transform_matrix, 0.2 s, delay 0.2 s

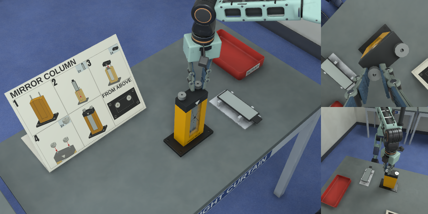R 642 114 242, 1 0 -100, 50 87 0, 24. Base. Camera 85 799 1128, 48 -45 -75, -69 -73 0
matrix: -0.867 0.498 0.012 0.642 0.498 0.867 -0.005 0.114 -0.013 0.002 -1.000 0.242; gripper: 0.024
base: 0.000 0.000 0.000

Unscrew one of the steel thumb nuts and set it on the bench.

matrix: -0.975 0.224 0.007 0.638 0.224 0.975 -0.007 0.113 -0.009 -0.005 -1.000 0.240; gripper: 0.000
